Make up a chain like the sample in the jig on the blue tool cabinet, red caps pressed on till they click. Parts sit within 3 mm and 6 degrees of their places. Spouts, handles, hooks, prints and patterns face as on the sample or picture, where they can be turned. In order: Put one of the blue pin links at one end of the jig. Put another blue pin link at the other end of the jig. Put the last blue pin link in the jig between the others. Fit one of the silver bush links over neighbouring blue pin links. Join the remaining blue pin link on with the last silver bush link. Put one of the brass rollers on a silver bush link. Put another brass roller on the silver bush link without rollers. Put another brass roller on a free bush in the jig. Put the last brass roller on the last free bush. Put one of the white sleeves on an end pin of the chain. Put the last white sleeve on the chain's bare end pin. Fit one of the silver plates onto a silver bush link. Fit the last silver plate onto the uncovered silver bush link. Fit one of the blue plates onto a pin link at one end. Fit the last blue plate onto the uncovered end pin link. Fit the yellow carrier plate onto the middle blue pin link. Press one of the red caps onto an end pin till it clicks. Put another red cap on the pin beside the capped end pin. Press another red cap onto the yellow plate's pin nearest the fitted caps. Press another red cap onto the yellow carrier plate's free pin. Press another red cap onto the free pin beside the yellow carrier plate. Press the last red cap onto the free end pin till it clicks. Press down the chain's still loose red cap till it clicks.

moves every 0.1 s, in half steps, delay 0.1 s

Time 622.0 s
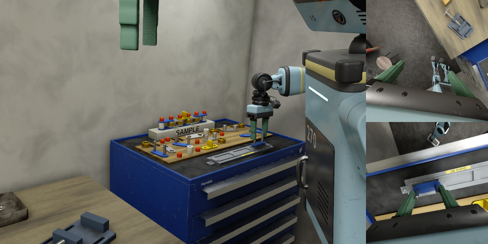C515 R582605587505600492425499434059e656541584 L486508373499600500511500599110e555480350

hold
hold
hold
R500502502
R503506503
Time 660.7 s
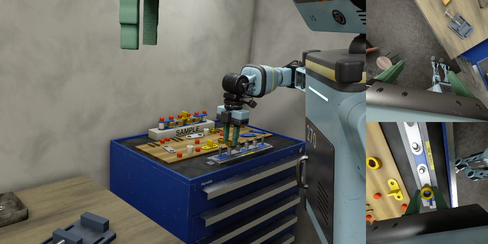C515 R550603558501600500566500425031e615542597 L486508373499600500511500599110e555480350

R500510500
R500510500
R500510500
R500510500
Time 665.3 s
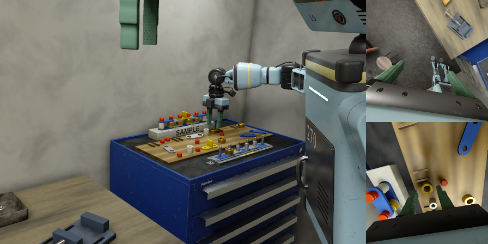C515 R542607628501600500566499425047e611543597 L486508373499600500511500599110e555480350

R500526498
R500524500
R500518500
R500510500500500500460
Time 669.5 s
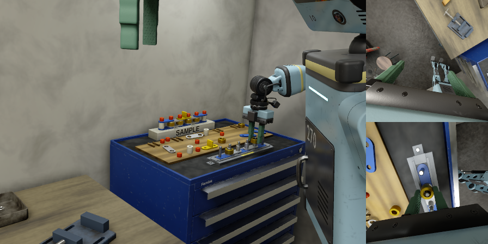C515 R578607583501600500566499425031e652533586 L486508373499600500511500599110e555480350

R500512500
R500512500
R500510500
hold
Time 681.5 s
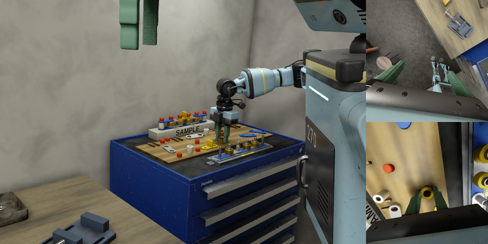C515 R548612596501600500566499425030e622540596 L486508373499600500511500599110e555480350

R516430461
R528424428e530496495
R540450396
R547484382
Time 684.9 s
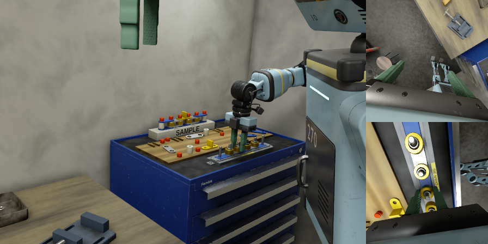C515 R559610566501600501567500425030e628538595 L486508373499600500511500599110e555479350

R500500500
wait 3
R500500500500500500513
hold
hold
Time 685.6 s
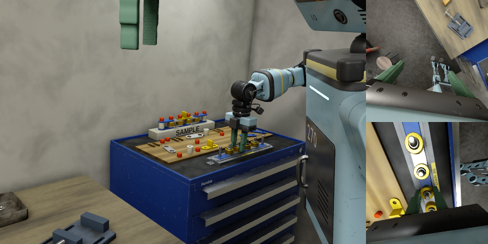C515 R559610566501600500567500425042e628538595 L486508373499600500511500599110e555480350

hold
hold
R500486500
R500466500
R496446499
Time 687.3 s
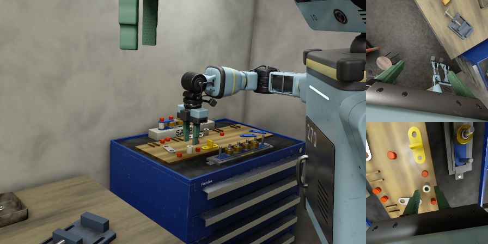C515 R514604560501600500566499425036e584548592 L486508373499600500511500599110e555479350

R502500500500500500500
R500500500
R500510500
R500520500
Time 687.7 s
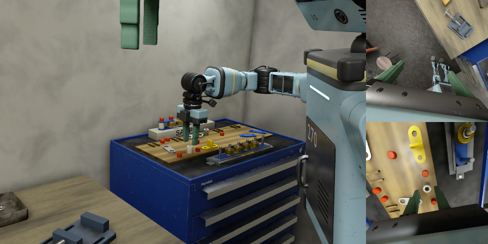C515 R514605560501600500566499425036e584548592 L486508373499600500511500599110e555479350

R500526500
R500526500
R500520500
R500512500500500500464
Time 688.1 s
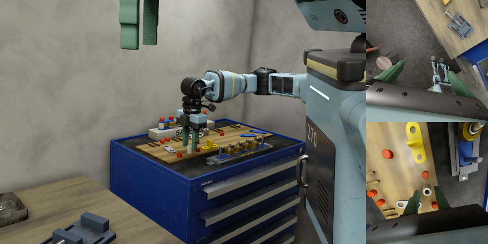C515 R514610560501600500566499425036e584549592 L486508373499600500511500599110e555479350

hold
R500502500
hold
hold
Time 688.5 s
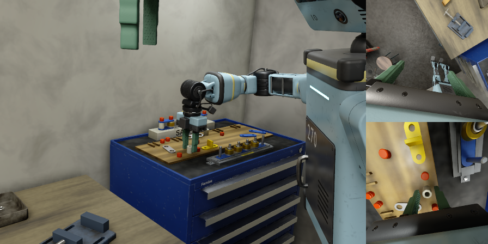C515 R514611560501600500566499425036e584550591 L486508373499600500511500599110e555479350

hold
hold
hold
R500498500
R500480500
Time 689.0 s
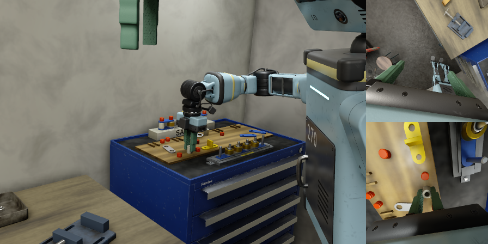C515 R514611560501600500566499425019e584550591 L486508373499600500511500599110e555479350

R502458500
R522436491
R551424480
R584442466
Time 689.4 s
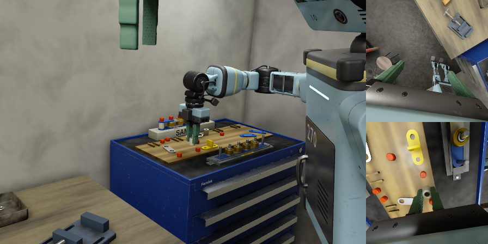C515 R517601559501600500566500425019e585548592 L486508373499600500511500599110e555479350

R611476456
R602506460
R571520471
R537518483
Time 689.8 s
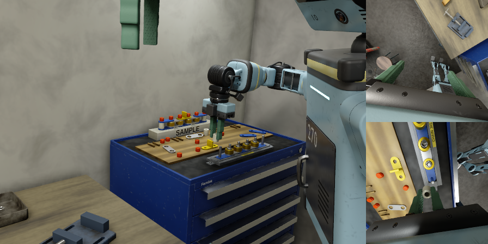C515 R538596551501600501566500425019e599544596 L486508373499600500511500599110e555479350

hold
R502502500
hold
hold
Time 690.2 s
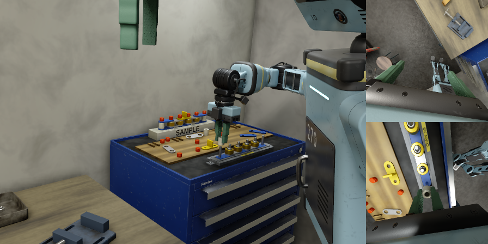C515 R541598550501600500566499425019e602544596 L486508373499600500511500599110e555479350

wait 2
R498502500
R498506500
R500510500
R500510500
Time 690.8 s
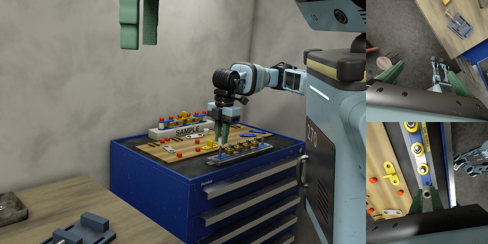C515 R540599550501600500566499425019e602544596 L486508373499600500511500599110e555479350

R500510500
R500510500
R500510500
R500510500
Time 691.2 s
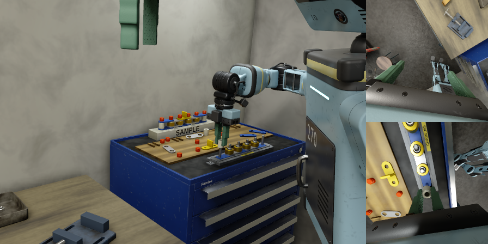C515 R540601550501600500566499425019e602545596 L486508373499600500511500599110e555479350

R500510500
R500512500
R500512500
R500510500
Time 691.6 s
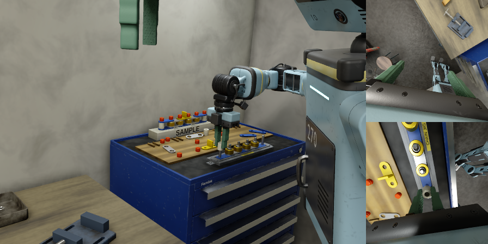C515 R541604550501600500566499425019e601545596 L486508373499600500511500599110e555479350

R500510500
R500510500
R500510500
R500510500
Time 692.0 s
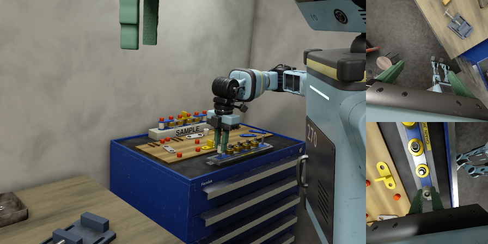C515 R540606550501600500566499425019e601546596 L486508373499600500511500599110e555479350

R500510500
R500510500
R500510500
R500510500
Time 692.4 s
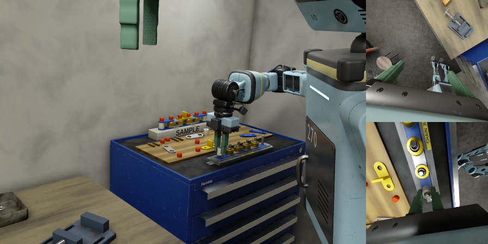C515 R541608550501600500566499425019e601546596 L486508373499600500511500599110e555479350

R500510500
R500510500
hold
hold
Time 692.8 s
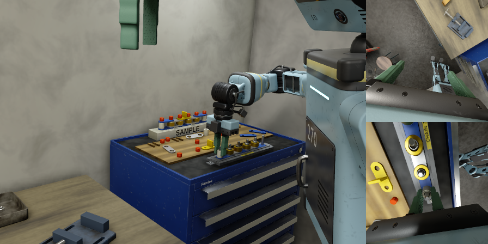C515 R541610550501600500566499425019e601547596 L486508373499600500511500599110e555479350

hold
R500500500
hold
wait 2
R500500500500500500513
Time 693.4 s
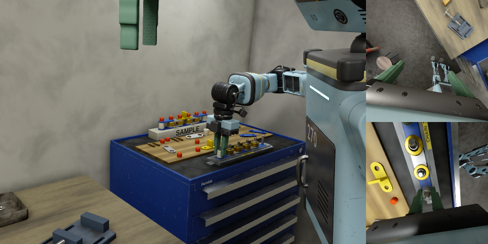C515 R541610550501600500566499425019e601547596 L486508373499600500511500599110e555479350

hold
hold
hold
hold
R500490500
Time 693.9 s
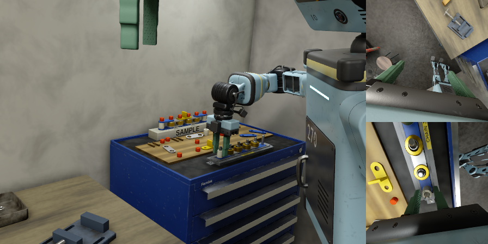C515 R541610550501600500566499425032e601547596 L486508373499600500511500599110e555479350

R500472500
R499454504
R500440508500500500503
R497450531
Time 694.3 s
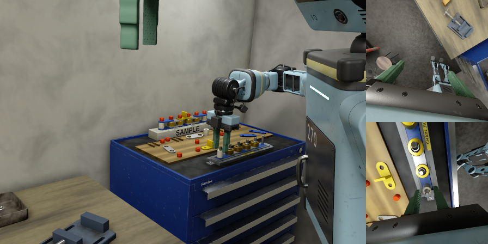C515 R540604550501600500566499425032e602545596 L486508373499600500511500599110e555479350

R495476565
R491494594
R487498614
R486500624
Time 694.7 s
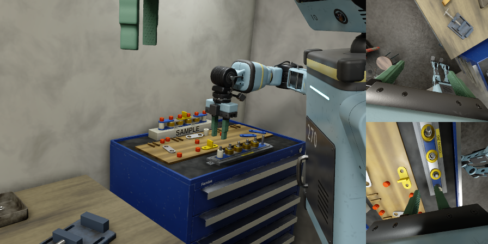C515 R539597566501600500566499425035e610542597 L486508373499600500511500599110e555479350

R486500624
R488500624
R488500624
R487510622
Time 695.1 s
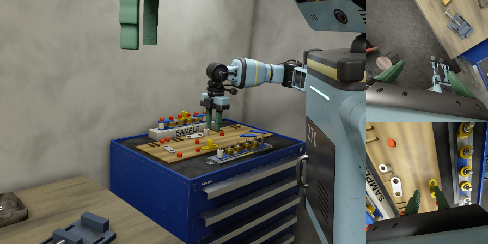C515 R536597589502600500566499425035e613541597 L486508373499600500511500599110e555479350

R486524618502500501500
R488534597
R491532568
R494522536
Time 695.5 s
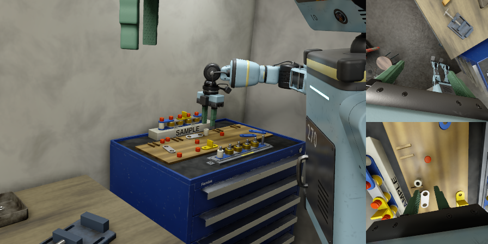C515 R534601614501600500566499425035e609543597 L486508374499600500511500599110e555479350

R499510513
hold
hold
R498502500
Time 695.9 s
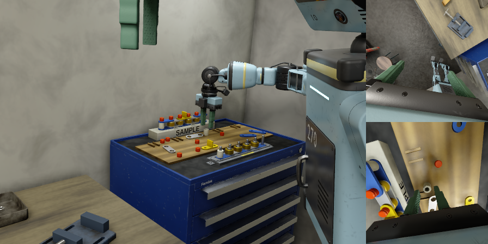C515 R534604619501600500566499425035e607544597 L486508373499600500511500599110e555479350

R498512500
R498522499
R500528498
R500526498
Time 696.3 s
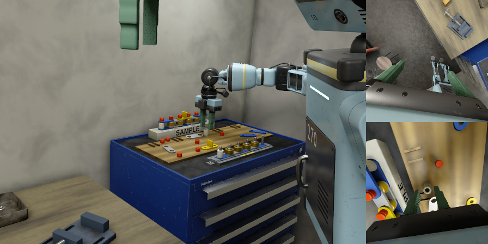C515 R533607619501600500566499425035e607545597 L486508373499600500511500599110e555479350

R500520500
R500510500500500500465
R500504500
hold
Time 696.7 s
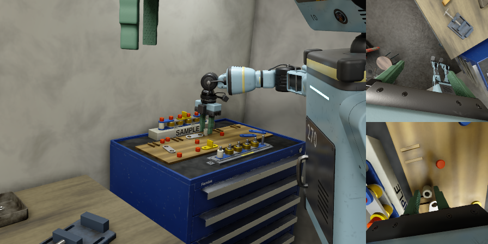C515 R533611619501600500566499425027e606545597 L486508373499600500511500599110e555479350

hold
R500498500
R500482500
R502462500
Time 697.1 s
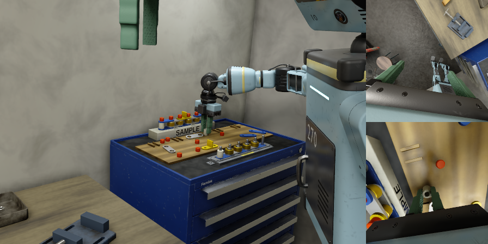C515 R533611618502600500566499425020e606545597 L486508373499600500511500599110e555479350

R515436492
R533424482
R564442467
R590472454e600470495
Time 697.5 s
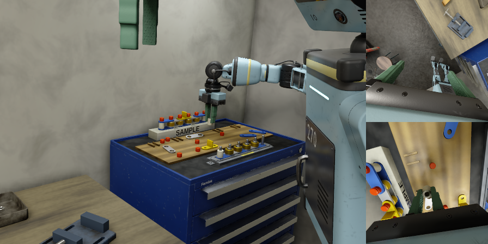C515 R538597616501600501566500425020e611542597 L486508373499600500511500599110e555479350

R605492447
R610500444
R612506443
R612504441
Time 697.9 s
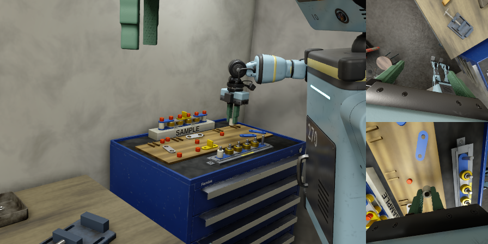C515 R561595605501600501566500425020e634535594 L486508374499600500511500599110e555479351

R608504444e605476449
R603506447e596482445
R577512460e571488453
R549516474
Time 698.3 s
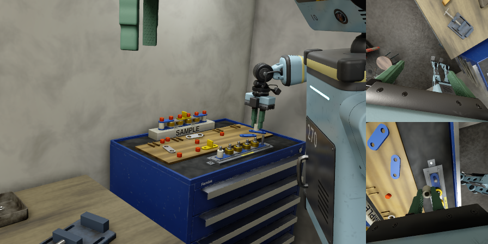C515 R583596593501600501566500425020e656530584 L486508373499600500511500599110e555480351

R522514487
R505504497
hold
hold
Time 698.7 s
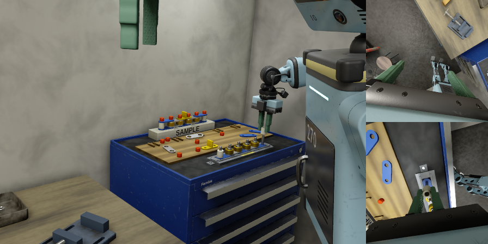C515 R587598591501600500566499425020e662528579 L486508373499600500511500599110e555480350

hold
R500502502
R500504502
R500508502
R500510500
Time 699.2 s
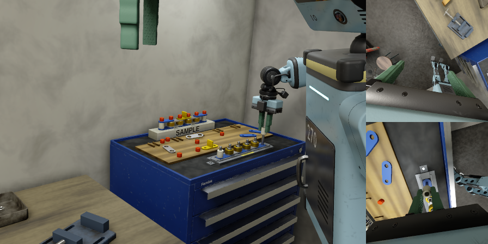C515 R588598591501600500566499425020e662528579 L486508373499600500511500599110e555480350

R500510500
R500510500
R500512500
R500512500
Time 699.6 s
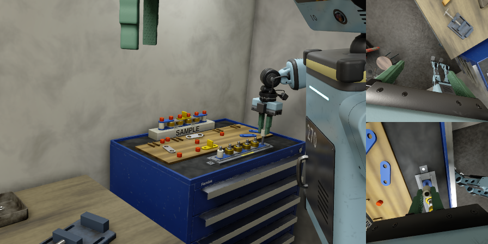C515 R588601591501600500566500425020e662528580 L486508373499600500511500599110e555480350

R500510500
R500510500
R500510500
R500510500
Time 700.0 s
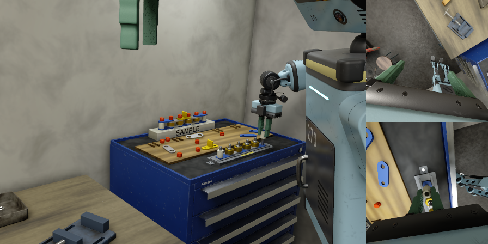C515 R588603591501600500566499425020e661528580 L486508373499600500511500599110e555480350

R500510500
R500512500
R500512500
R500510500
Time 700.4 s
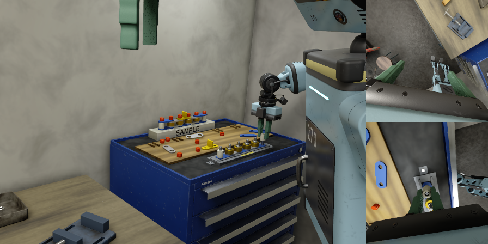C515 R588605591501600500567499425020e661528580 L486508373499600500511500599110e555480350

R500510500
R500510500
R500510500
R500510500
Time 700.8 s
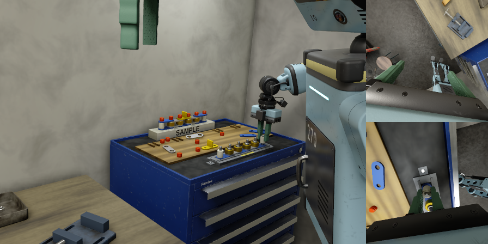C515 R588607591501600500567499425020e660529581 L486508373499600500511500599110e555480350

R500510500
R500510500
hold
hold
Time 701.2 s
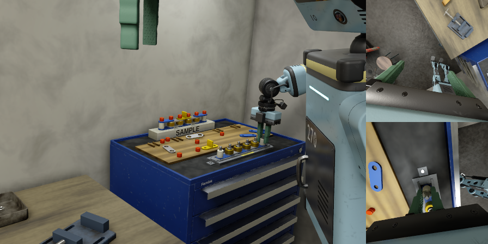C515 R588609591501600501566500425020e660529581 L486508373499600500511500599110e555480350

hold
R500500500
hold
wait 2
R500500500500500500513
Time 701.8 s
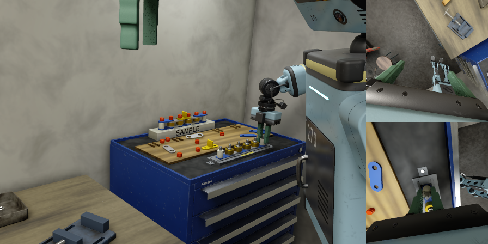C515 R588609591501600500566499425020e660529581 L486508373499600500511500599110e555480350

hold
hold
hold
hold
R500488500
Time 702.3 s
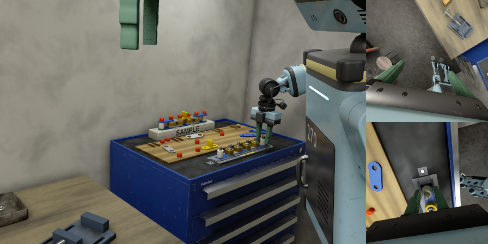C515 R588609591501600500566499425033e660529581 L486508373499600500511500599110e555480350

R500470500
R496450501500502500500
R490440502500502500509
R463454509502502500500e475508518
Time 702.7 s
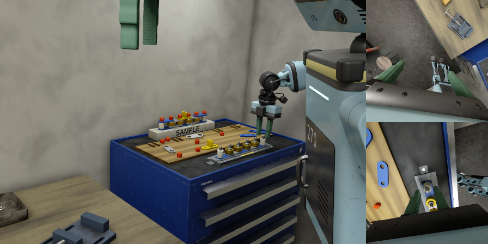C515 R587600591501600501566500425039e661527580 L486508373499600500511500599110e555480350

R430480516504506499500e440518543
R401496525504510499500e410524556
R387500528506512499500e392528556
R381498528510514498500e382534550
